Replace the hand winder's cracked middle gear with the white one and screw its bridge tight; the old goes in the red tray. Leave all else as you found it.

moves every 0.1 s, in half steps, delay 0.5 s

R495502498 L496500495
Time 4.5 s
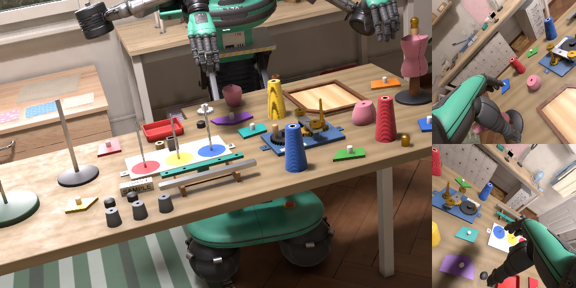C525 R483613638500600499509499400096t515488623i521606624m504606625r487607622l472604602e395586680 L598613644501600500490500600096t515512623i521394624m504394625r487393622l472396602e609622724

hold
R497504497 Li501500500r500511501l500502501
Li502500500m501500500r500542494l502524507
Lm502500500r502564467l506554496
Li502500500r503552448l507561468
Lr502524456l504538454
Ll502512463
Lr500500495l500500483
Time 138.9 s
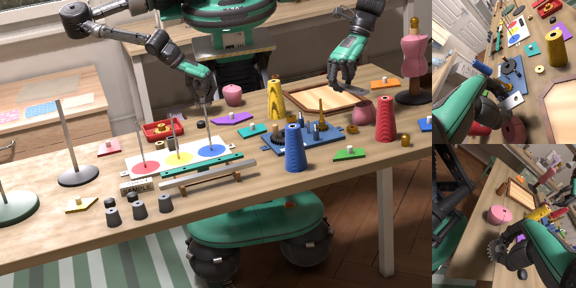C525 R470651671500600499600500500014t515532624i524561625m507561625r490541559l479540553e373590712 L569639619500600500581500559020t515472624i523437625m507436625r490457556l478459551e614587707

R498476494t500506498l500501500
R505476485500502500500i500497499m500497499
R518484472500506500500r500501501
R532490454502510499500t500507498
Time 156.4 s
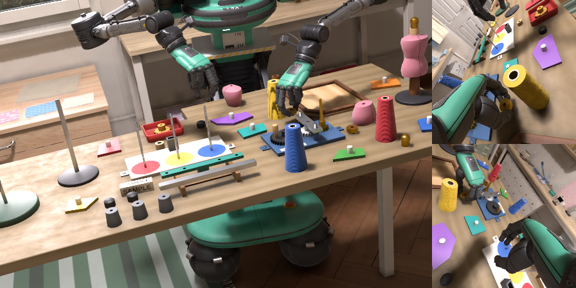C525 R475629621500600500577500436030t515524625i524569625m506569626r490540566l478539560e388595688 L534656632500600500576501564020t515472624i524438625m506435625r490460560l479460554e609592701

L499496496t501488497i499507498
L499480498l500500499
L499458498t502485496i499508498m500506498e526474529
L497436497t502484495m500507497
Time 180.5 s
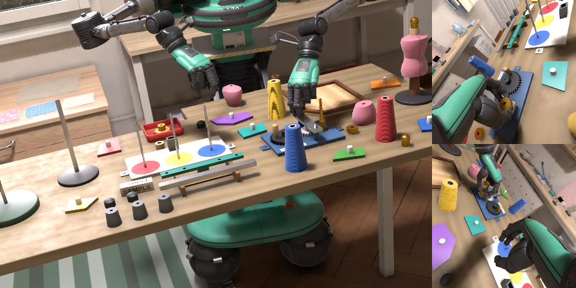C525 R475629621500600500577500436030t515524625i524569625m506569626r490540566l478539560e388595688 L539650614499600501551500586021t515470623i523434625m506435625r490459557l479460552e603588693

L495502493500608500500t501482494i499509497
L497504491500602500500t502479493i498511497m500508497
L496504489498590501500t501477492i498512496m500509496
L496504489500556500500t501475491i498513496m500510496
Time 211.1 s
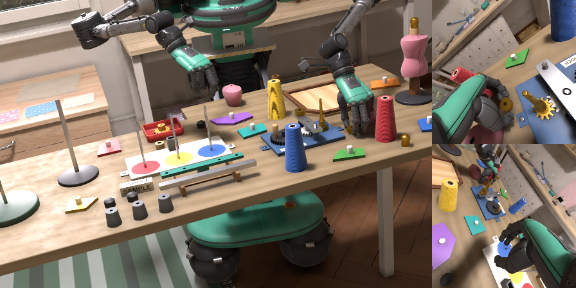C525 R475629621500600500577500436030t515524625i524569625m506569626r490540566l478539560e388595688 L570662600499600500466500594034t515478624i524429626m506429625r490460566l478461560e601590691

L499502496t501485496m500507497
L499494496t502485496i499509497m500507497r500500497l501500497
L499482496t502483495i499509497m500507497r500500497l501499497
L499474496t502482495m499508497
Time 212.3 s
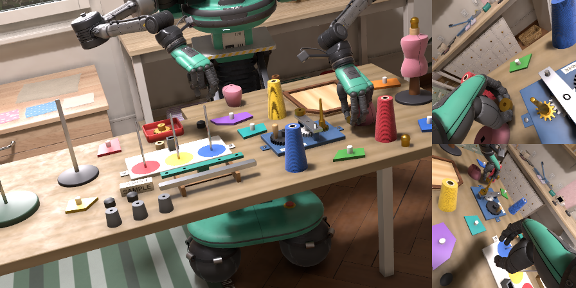C525 R475629621500600500577500436030t515524625i524569625m506569626r490540566l478539560e388595688 L570655600499600500466500594021t515471624i524436625m506435625r490460559l479460553e602587692

hold
L497506497
Lt501484496i499509498m500507498r499499499
hold
hold
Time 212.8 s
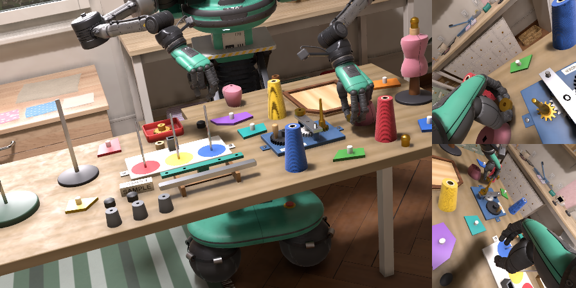C525 R475629621500600500577500436030t515524625i524569625m506569626r490540566l478539560e388595688 L570654600499600500466500594021t515471624i523436625m505435625r490459557l478459552e602587692

Lt501487496i499507498m500506498r500499500
Lt501490497i499505498m501504498
L499494496t500495499i500503499m501502499
L499478496t500496499r500500501
L498460494t500492498i499505499m500504499l501500501e525476521
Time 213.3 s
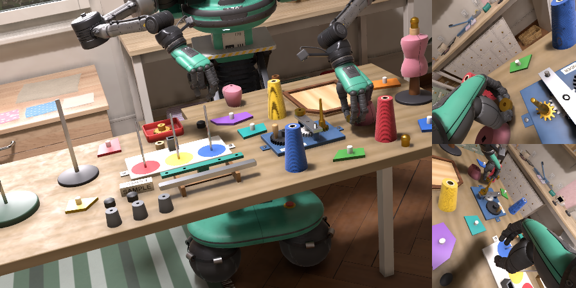C525 R475629621500600500577500436030t515524625i524569625m506569626r490540566l478539560e388595688 L570655600499600500466500594021t515472624i524436626m506435625r490458556l478459551e602587692

L493448494500496500500t501487496i499507498m499506498e525470521
L484452491500484500500t501486496
L469472486502466499500t502486497i499508498m500508498r500500499l500500499
L456486478502450499500t502484496i498509498m500509497
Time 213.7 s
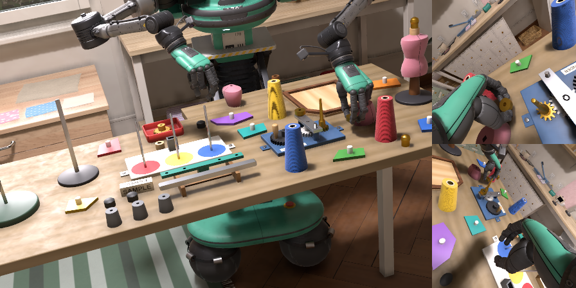C525 R475629621500600500577500436030t515524625i524569625m506569626r490540566l478539560e388595688 L570653600499600500466500594022t515472624i524436625m507434625r490457556l478459551e602587692

L446498475502440499500
L441504473502434499500t501486496i499507498m500506497
L440506469502432499500t501490497i499505498m500505498e417502458
L441504468501436497500t501493499i499504499m500503499e408500463
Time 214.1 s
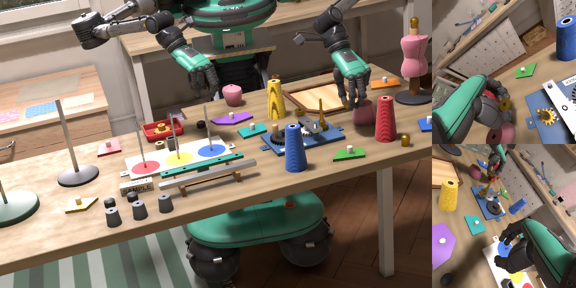C525 R475629621500600500577500436030t515524625i524569625m506569626r490540566l478539560e388595688 L568643600499600500458500591021t514472624i524436625m506434625r490457557l479459552e602582691

L444504469501440497500t501494499i499503499m500503499l500500501
L453508470500450500500t501493499r500500501
L464510473500464500500
L477514479499478498500t500494498i500503499m500502499r500501502l501500502
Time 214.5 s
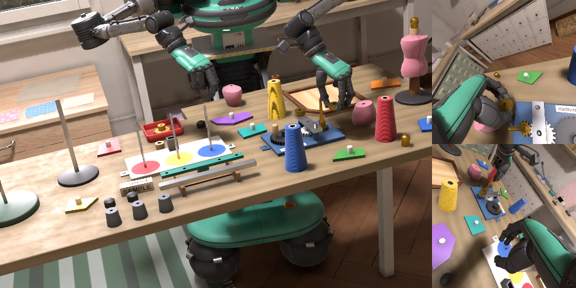C525 R475629621500600500577500436030t515524625i524569625m506569626r490540566l478539560e388595688 L557642595499600500422499563021t515472624i524437626m506435625r490457556l478459551e585583680

L489522483499490498500t500495499r500501502l501501502
L496522484t500496499i500502500r500501502l501501502
L498514484t501492498i499504499m500504499
Lt501488497i499506498m500505498
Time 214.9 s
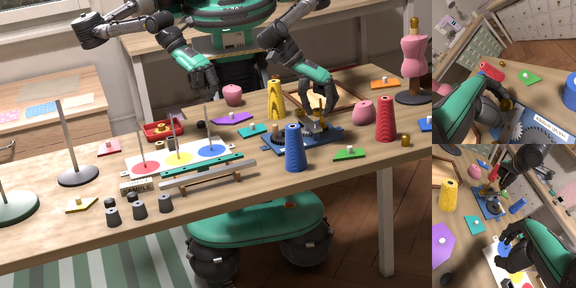C525 R475629621500600500577500436030t515524625i524569625m506569626r490540566l478539560e388595688 L546642591499600500404499527022t515473625i524436626m506435625r490457557l478459551e557585672

Li499506498r500499498l500499499
Ll500499498
L495508485t501487496m499506498r500499498
L495512485t501486496i499506498r500499498l500499498
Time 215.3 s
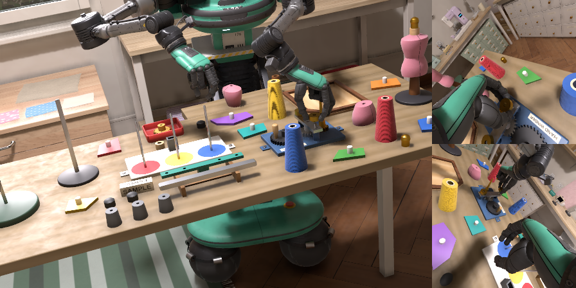C525 R475629621500600500577500436030t515524625i524569625m506569626r490540566l478539560e388595688 L545645590499600499402499520023t515473624i524436626m506434625r490458559l479460554e546588673

L495516485i499507498
L496518484t501485496m500507498
L496520484t502484496i498508498
L495520485m500508497
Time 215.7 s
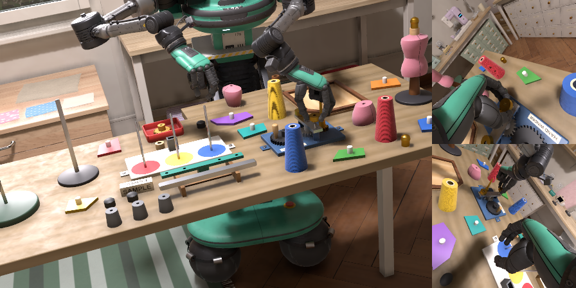C525 R475629621500600500577500436030t515524625i524569625m506569626r490540566l478539560e388595688 L545645590499600499402499520021t515472624i524437625m506435625r490457557l478459552e546588673

L494516483t501485496
Lt501487497i499506498m500506498
Lt501489498i499505499m500504499
Lt501491498i500504499
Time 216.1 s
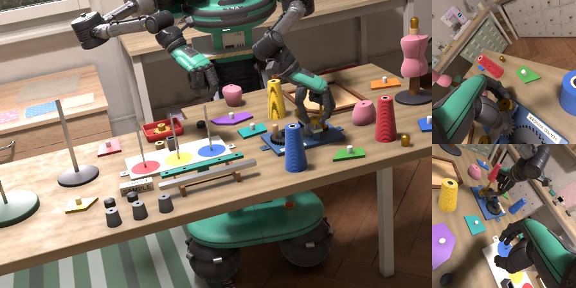C525 R475629621500600500577500436030t515524625i524569625m506569626r490540566l478539560e388595688 L545647590499600499402499520021t515472624i524437625m506435625r490457556l478458551e546589673

Lm500503499
L495510485500508500500t500494498i500503499m500502499l501501501
L496508489500528500500t500495499i499502500r500501502l501501502
L497506492502556499500t500496499m500502500r500501503e653480504
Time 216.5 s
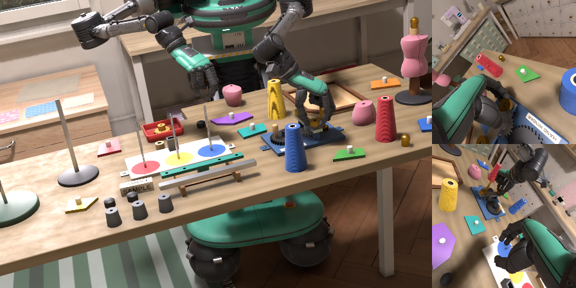C525 R475629621500600500577500436030t515524625i524569625m506569626r490540566l478539560e388595688 L545649590499600499402500520021t515472624i524437625m506435625r490457556l478458551e544590673

L499504496502584499500t500492498i499504499m500504499l500501502e671476518
L497504499501600502500t500487497i499506498m500506498r499500500
L498504501499608503500t500488497m500505498r499500498l500500499e655482545
L497502499499610503500t499490498r500499498
L499502498500610500500t499491498r500499498
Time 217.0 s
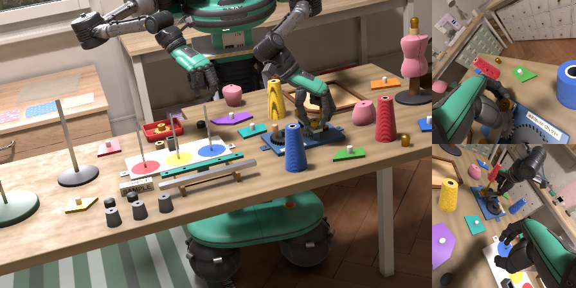C525 R475629621500600500577500436030t515524625i524569625m506569626r490540566l478539560e388595688 L545649590500600499406500534022t515472624i524436626m506434625r490457557l479459552e551589673

L499502498498604501500l500499499e589494546
L499502498498592501500t498493498i499506499m500505499
L499502496499584503500t498494498i500505499m500504499
L501502496499580503500i500504499
